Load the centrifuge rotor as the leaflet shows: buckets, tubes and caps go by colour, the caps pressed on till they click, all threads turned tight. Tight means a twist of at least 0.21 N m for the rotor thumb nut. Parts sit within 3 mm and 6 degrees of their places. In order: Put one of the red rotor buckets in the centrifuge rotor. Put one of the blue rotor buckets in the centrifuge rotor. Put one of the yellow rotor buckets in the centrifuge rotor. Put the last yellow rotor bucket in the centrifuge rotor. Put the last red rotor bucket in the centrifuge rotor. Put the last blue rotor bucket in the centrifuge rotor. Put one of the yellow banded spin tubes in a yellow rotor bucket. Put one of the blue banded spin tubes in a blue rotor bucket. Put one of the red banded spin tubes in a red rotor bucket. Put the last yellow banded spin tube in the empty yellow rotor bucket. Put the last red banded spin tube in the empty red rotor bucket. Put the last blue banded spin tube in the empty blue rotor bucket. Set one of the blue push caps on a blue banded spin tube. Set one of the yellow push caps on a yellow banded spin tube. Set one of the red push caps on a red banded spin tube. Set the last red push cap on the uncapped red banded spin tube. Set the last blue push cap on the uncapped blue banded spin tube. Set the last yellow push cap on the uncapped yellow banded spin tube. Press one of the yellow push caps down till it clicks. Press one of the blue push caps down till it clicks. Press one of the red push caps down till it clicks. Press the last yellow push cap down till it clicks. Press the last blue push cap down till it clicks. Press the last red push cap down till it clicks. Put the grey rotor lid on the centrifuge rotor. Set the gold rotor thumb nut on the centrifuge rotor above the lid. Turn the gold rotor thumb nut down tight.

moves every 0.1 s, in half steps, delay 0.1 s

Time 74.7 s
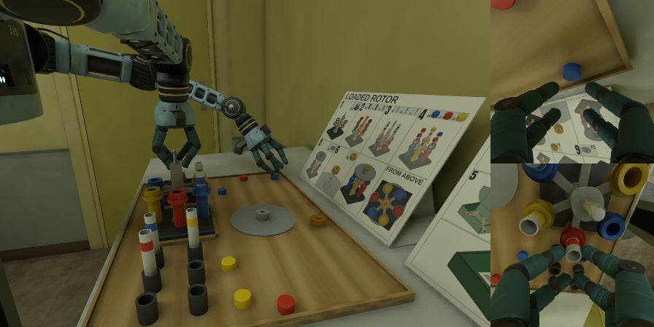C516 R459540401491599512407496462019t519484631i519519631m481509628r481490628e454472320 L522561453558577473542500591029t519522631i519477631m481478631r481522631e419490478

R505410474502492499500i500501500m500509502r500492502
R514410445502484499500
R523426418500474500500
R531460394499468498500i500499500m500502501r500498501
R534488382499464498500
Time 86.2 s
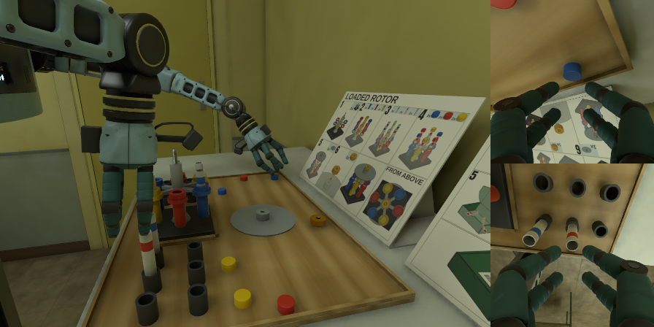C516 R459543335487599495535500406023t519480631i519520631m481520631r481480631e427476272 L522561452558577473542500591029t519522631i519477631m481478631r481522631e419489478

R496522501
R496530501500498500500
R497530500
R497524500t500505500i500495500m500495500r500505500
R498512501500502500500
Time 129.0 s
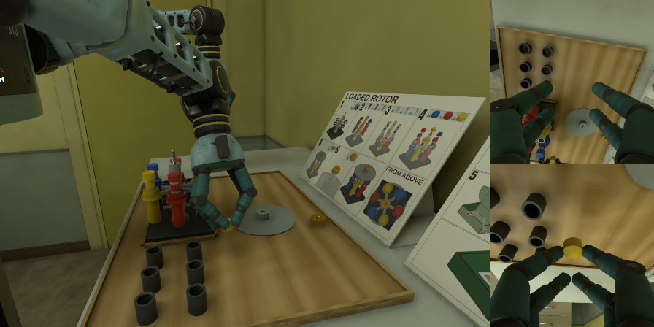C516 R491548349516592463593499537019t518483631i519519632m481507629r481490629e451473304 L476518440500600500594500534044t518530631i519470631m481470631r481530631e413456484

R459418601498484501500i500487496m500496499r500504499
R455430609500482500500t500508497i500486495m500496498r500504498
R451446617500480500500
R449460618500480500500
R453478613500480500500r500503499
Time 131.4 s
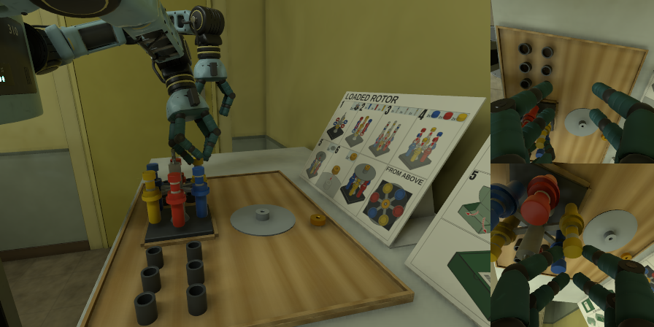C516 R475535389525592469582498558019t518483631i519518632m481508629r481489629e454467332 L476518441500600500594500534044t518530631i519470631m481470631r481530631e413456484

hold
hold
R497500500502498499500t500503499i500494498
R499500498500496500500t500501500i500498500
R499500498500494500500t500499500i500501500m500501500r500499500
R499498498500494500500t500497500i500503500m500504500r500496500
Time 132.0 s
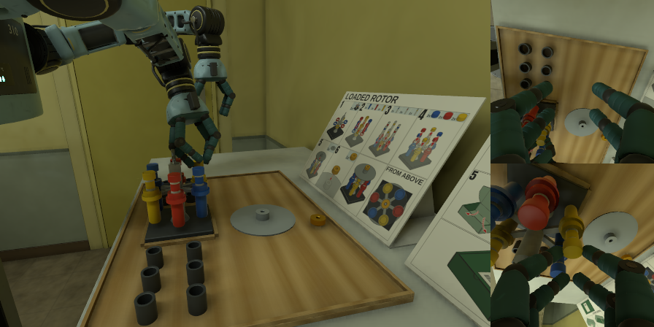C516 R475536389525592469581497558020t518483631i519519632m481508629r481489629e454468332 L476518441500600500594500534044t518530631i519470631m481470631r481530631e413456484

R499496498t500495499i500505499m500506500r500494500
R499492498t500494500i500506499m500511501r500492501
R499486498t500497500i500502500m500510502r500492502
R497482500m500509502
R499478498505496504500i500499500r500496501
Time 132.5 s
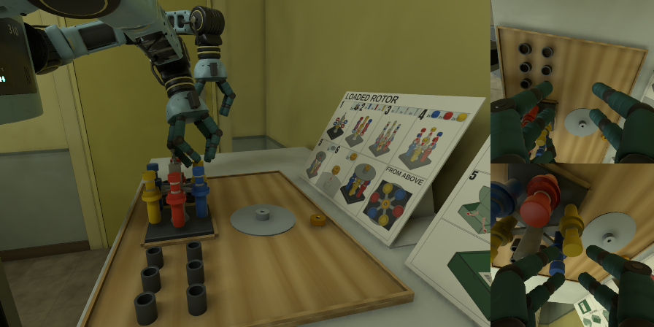C516 R475536389526592470580497560031t518477631i519524631m481517630r481482630e454467331 L476518441500600500594500534044t518530631i519470631m481470631r481530631e413456484

R500478497509492508500t500505500i500494500m500496501r500504501
R504482495519486518500i500493499m500496500r500505500
R506488495526480525500t500505500m500495500
R506494495530476530500t500505500i500494500m500495500r500506500
R506498495530476530500t500505500i500495500m500495500r500505500
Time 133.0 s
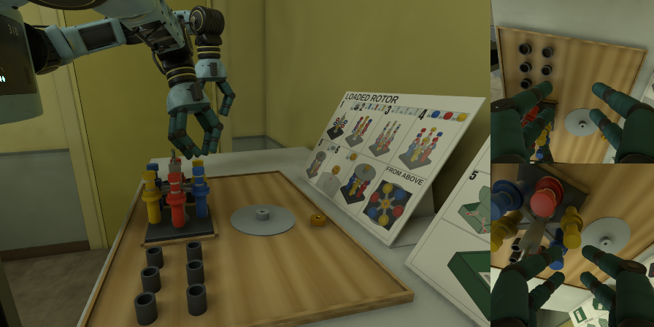C516 R475532389520596479576498565020t518482631i519518631m481517631r481483631e454467325 L476518441500600500594500534044t518530631i519470631m481470631r481530631e413456484

R505502496526478528500t500505500i500495500m500495500r500505500
R506504498521482524500t500505500i500495500m500495500r500506500
R503506500513488518500t500505500i500495500m500495500r500505500
R502506499508492511500t500505500i500495500m500495500r500505500
Rt500505500i500495500m500495500r500505500
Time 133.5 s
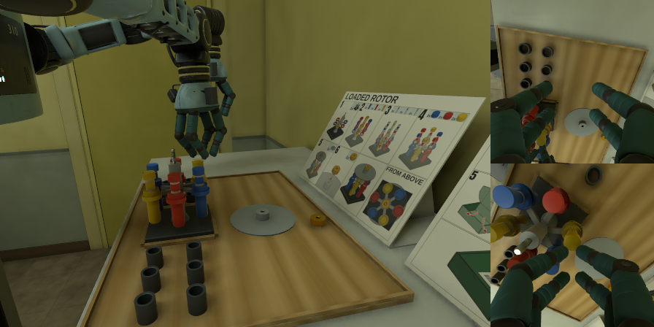C516 R477532389503600498566499576006t518489631i519511631m481511631r481490631e454471316 L476518440500600500594500534044t518530631i519470631m481470631r481530631e413456484

Rt500505500i500495500m500495500r500504500
R497500500t500502499i500498499m500498499r500503499
Rt501505498i500492497m500492497r500508497
Ri500493497
Ri500494498m500493498
R497502500r500506498
R497506502
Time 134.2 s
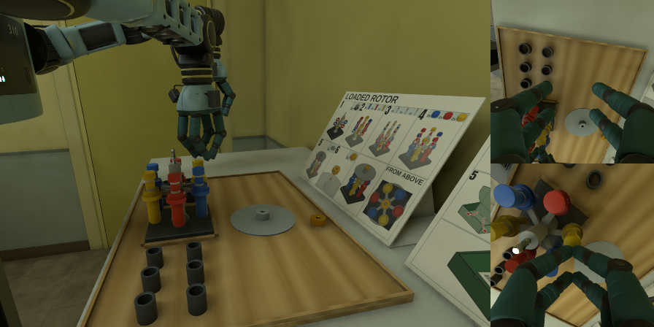C516 R477533389500600500564500577000t519494631i519507631m481506631r481494631e454472316 L476518441500600500594500534044t518530631i519470631m481470631r481530631e413456484

R495512504t500503499i500495498m500494497r500506497
R495520504500498500500m500495497r500506497
R496526501
R499526498
R498526497t500505497i500491496m500490495r500510495
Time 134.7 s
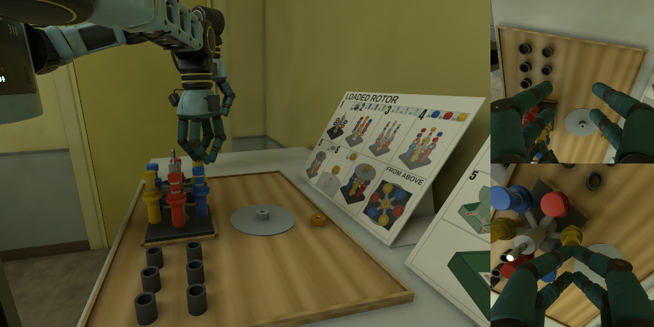C516 R476535390501600500564499577000t519494631i519507631m481507631r481494631e454473316 L476518441500600500594500534044t518530631i519470631m481470631r481530631e413455484

Rt500506498i500490496m500489495
Rt500506498r500510495
Rr500511495
hold
hold
R499504498
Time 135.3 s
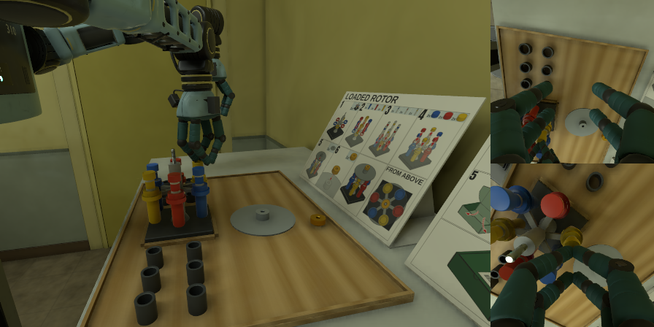C516 R476536390500600501564499577000t519495630i519507630m481506631r481495631e454473316 L476518440500600500594500534044t518530631i519470631m481470631r481530631e413456484

R499490496497502500500
R500480490497508500500
R500476480499520498500i500490496
R498476461499540498500
R498484444500556500500
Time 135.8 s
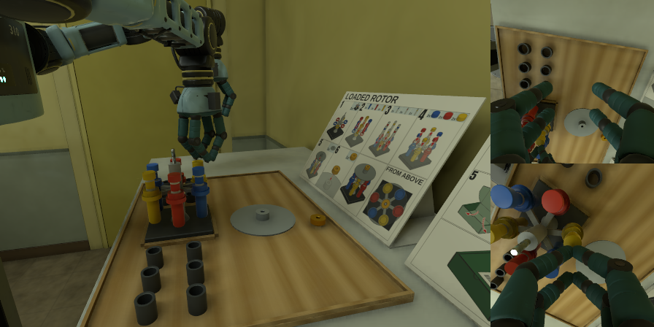C516 R477534388500600500568500573000t519495631i519507631m481506631r481495631e454472315 L477518441500600500594500534044t518530631i519470631m481470631r481530631e413456484

R501494434500566500500
R502502436500564500500
R501510452500550500500
R499514468500534500500
R498522484t500503499i500495498m500494498r500506498
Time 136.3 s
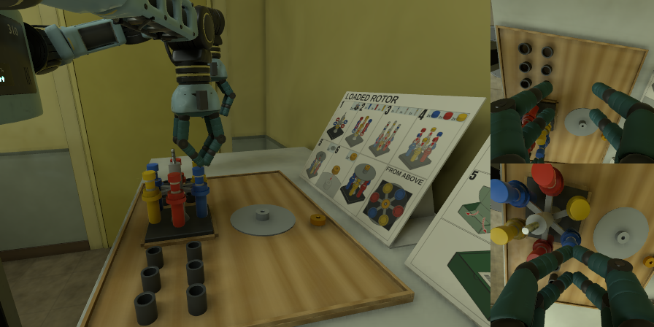C516 R477533376500600501592499540000t519495631i519506631m481506631r481495631e451472305 L476518440500600500594500534044t518530631i519470631m481470631r481530631e413456484

R497526492t500502499m500495498r500505498
R498526497
R497524500498502501500i500496498
R499524498t500505497i500491496m500490495r500510495
R499524498t500505498i500490496m500489495
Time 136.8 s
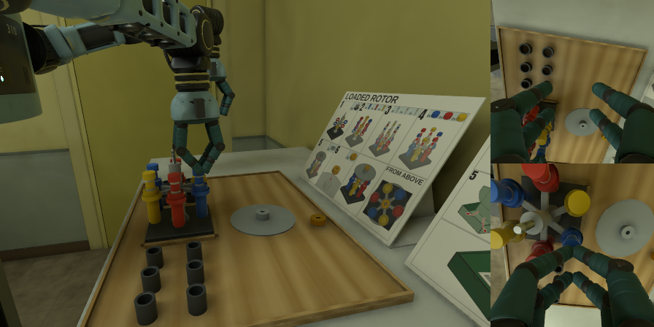C516 R477536375501600501594499534000t519495630i519507630m481507631r481494631e450473303 L476518440501600500594500534044t518530631i519470631m481470631r481530631e413455484

hold
Rt500506498r500511495
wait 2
R498504497
R496488498
R491480494497506500500i500490496e498482497
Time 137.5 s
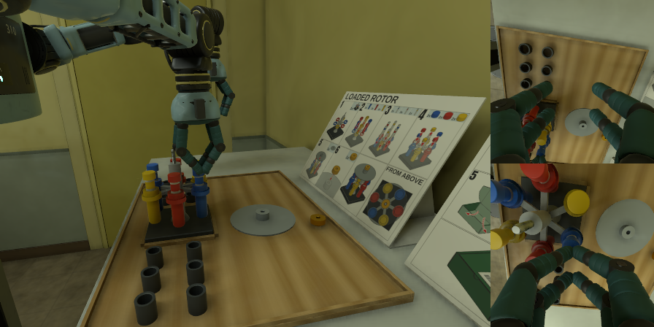C516 R477536375500600501594500534000t519495630i519507630m481506631r481495631e450474303 L476518440500600500594500534044t518530631i519470631m481470631r481530631e413456484

R482474489497518500500i500490496
R464476475499538498500t500506498
R450484463500556500500
R445494456500566500500
R447504460500564500500
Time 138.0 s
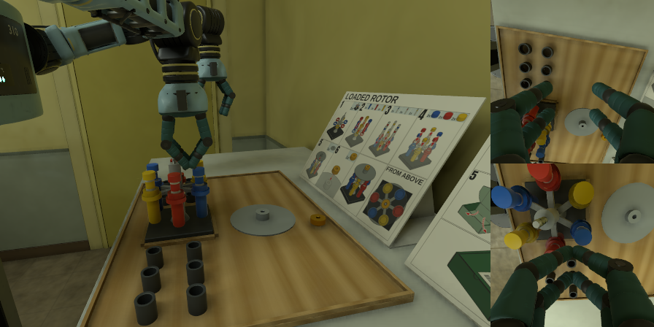C516 R472532371501600500599499513000t519495631i519506631m481506631r481495631e448471299 L476518441500600500594500534044t518530631i519470631m481470631r481530631e413456484

R459510468498550501500
R470516480498534501500t500503499i500494498m500493498r500507498
R483522490t500502499i500495498m500495498r500505498
R492526496500508500500
R496526498i500495498r500505497
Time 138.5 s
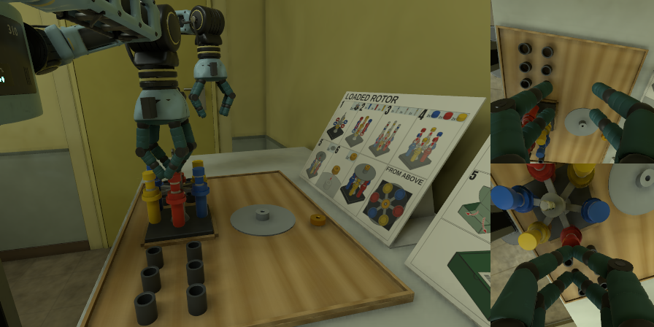C516 R465535366500600500599500484000t519494631i519507631m481507632r481494632e445472292 L476518440500600500594500534044t518530631i519470631m481470631r481530631e413456484

R497524500t500502499
R499524498t500505498i500491496m500490495r500509495
Ri500490496r500510495
Rt500506498m500490495
R499520498r500510495
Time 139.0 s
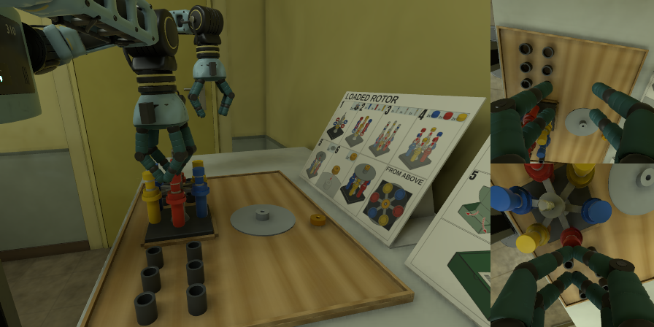C516 R465536366502600501599499483000t518495630i519507630m481506631r481494631e444473292 L476518440500600500594500534044t518530631i519470631m481470631r481530631e413456484

Ri500490496m500489495r500511495
hold
R499512498
R499494498
R494482499497504502500
R485476504497512502500
R467474510498528501500
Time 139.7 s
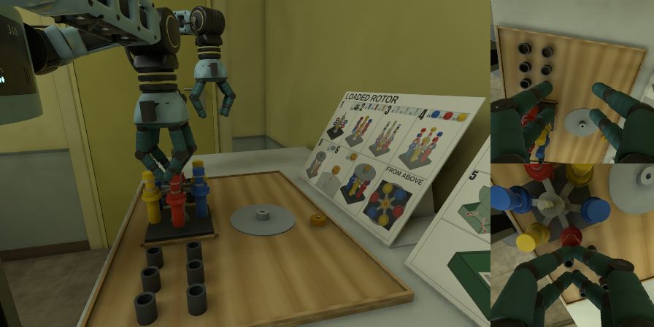C516 R465535366500600501598500482000t518495630i519507630m481506631r481494631e444473292 L477518440500600500594500534044t518530631i519470631m481470631r481530631e413456484

R445480516500548500500i500490496
R431490522500562500500e506488511
R430500523500566500500
R440508520500558500500
R456512515500542500500
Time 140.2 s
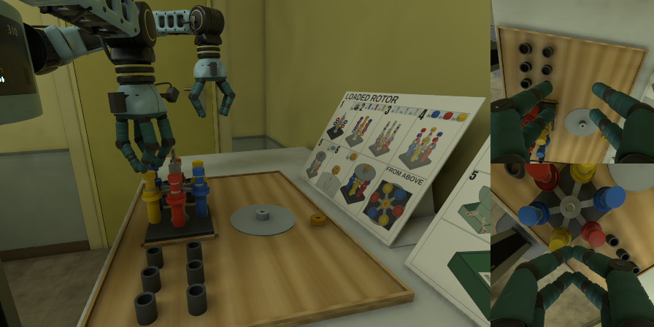C516 R454532369501600500586500449000t518495631i519507631m481506631r481494631e445470293 L476518440500600500594500534044t518530631i519470631m481470631r481530631e413456484

R472518509500526500500t500503499i500495498m500494498r500506498
R485526504t500502499m500495498r500505498
R493528500
R497526500i500495498
R497526500t500504499i500493498m500493497r500507497
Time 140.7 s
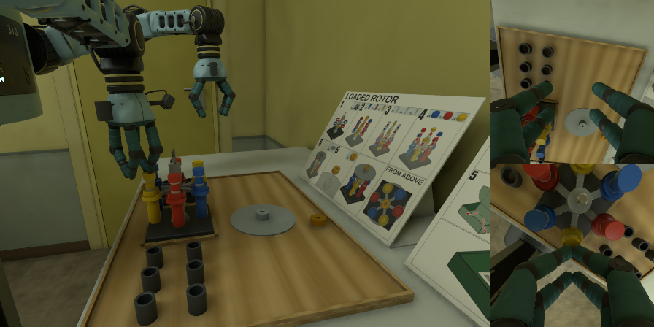C516 R449536371501600500577499436000t518494630i519507630m481506631r481494631e446471295 L476518440500600500594500534044t518530631i519470631m481470631r481530631e413456484

R499524498500500503500t500506498i500490496m500490495r500511495
hold
Ri500489496m500489495r500511495
hold
hold
R499504498
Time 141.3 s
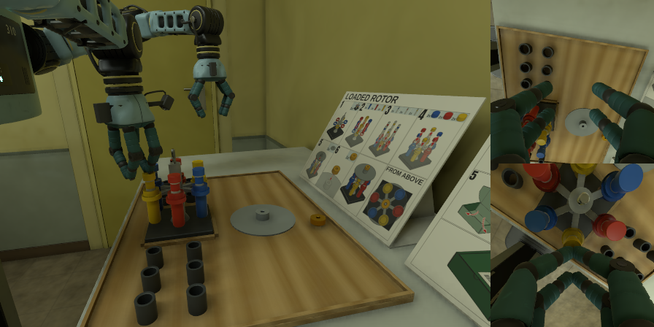C516 R449536371502600502577500436000t518496630i519507630m481506631r481494631e446472294 L476518440500600500594500534044t518530631i519470631m481470631r481530631e413456484

R499488498
R498480507497508502500
R493476518498518501500
R484478539498538501500
R479486556500556500500
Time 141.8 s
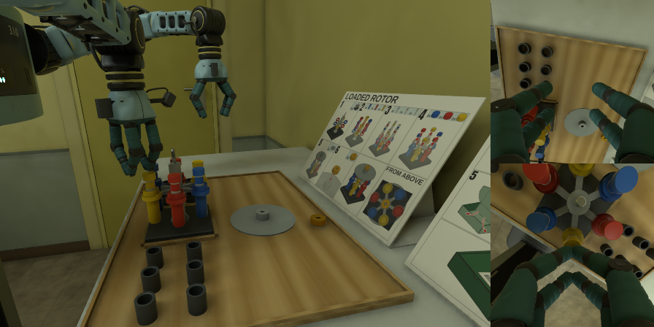C516 R449534372501600500574500433000t518495631i519506631m481506631r481494631e447471296 L477518440500600500594500534044t518530631i519470631m481470631r481530631e413456484

R479494566500566500500e528488571
R481504564500564500500
R486510551500550500500
R488516534500534500500
R493522518502518499500t500503499i500495498m500494498r500506498
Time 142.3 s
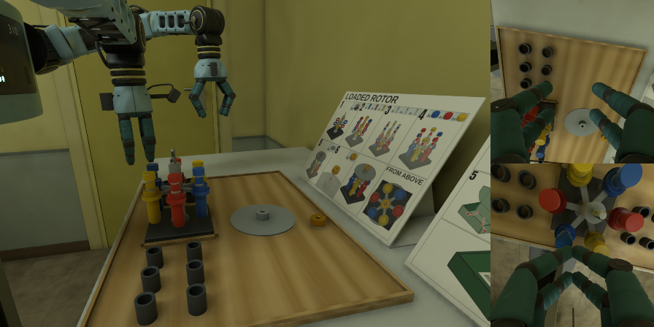C516 R446533383500600499542499409000t518495631i519506631m481506631r481494631e452469308 L476518441500600500594500534044t518530631i519470631m481470631r481530631e413455484

R495526506t500502499i500496498m500495498r500505498
R498526501
R499526498t500504498i500494497m500493496r500508496
R499526498t500506498i500490496m500489495r500511495
R500524497500500503500
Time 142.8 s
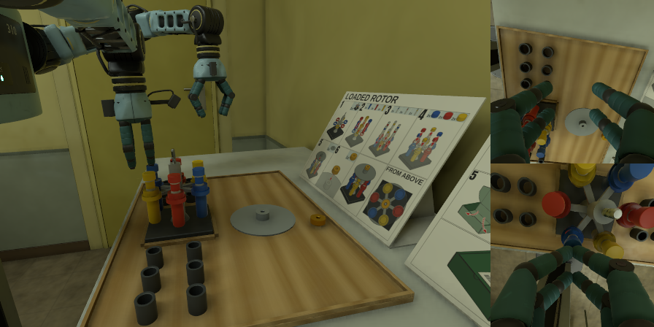C516 R445536386502600500535500406000t518495630i519507630m481506631r481494631e453470311 L476518440500600500594500534044t518530631i519470631m481470631r481530631e413455484

hold
hold
hold
R500506497
R500490497
R504482502498506504500
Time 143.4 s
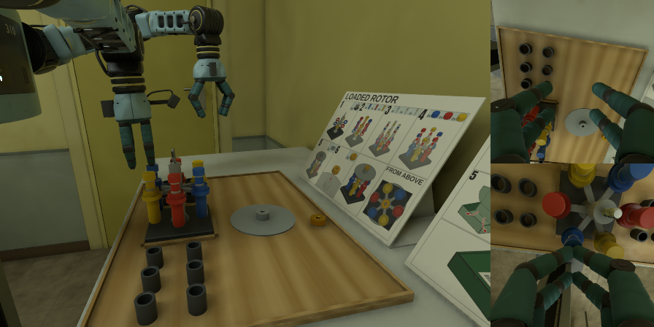C516 R445536386502600501534500406000t518495630i519507630m481506631r481495631e452471310 L476518440500600500594500534044t518530631i519470631m481470631r481530631e413456484

R508476511500512503500
R520476527498528501500r500511495
R531482542500542500500
R540494550500550500500
R540504547500550500500
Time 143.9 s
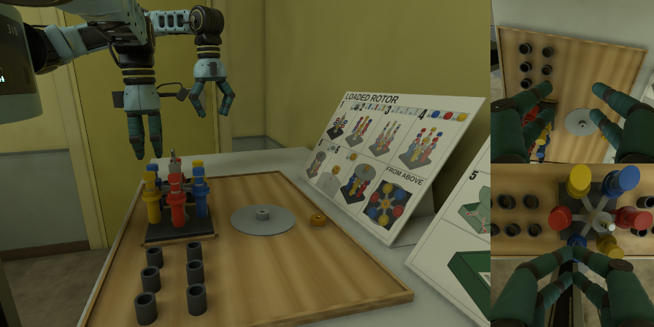C516 R449532391500600500519500402000t518495631i519506631m481506631r481495631e453469314 L476518440500600500594500534044t518530631i519470631m481470631r481530631e413455484

R532510536500538500500
R520514523502526499500
R507520510t500503499i500495499m500494498r500506498
R502526503t500502499m500495498r500505498
R499528498i500495498
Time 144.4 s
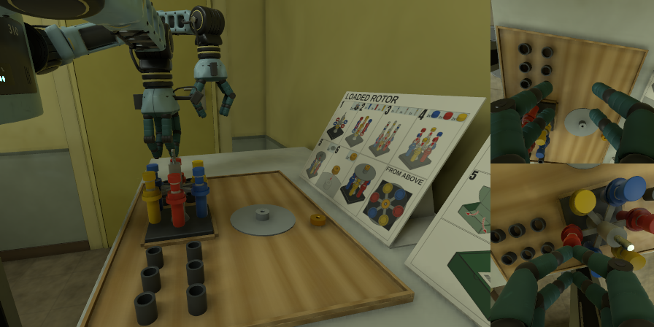C516 R455535397500600500496500400000t518495631i519507631m481506631r481494631e454470321 L476518441500600500594500534044t518530631i519470631m481470631r481530631e413455484

R499526498
Rt500505497i500491496m500490495r500510495
Rt500506498r500511495
Rt500506498m500489495
Rt500507498i500490497
